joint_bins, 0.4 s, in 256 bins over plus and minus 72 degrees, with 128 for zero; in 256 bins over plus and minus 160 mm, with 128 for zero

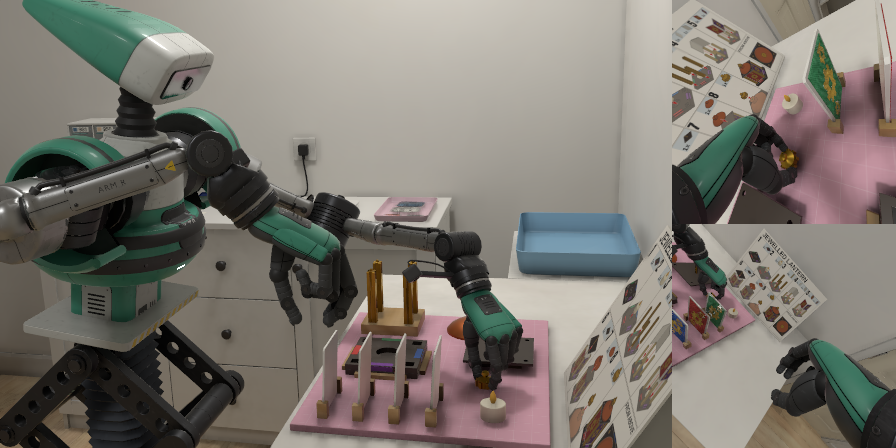R joints 76 95 -51 122 92 -68 14, 441 -345 264, 0 0 -100, 97 26 0, 24, tips 15 27 124, 23 66 125, 6 66 125, -10 40 66, -22 39 60. L joints 64 20 -59 69 63 -59 -14, 616 21 27, -1 0 -100, -63 77 1, 15, tips 15 -25 124, 15 -65 125, 7 -45 64, -10 -42 57, -22 -41 52. Torso joints 240. Base. Camera 700 -1192 585, -25 94 -24, 97 25 -4

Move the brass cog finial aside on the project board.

128 128 128 128 128 128 128 64 128 128 128 128 128 128 128 128 128 128 128 128 128 128 128 128 128 128 128 128 127 128 102 128 140 129 128 115 129 128 129 136 128 128 131 128 129 132 128 128 128 128
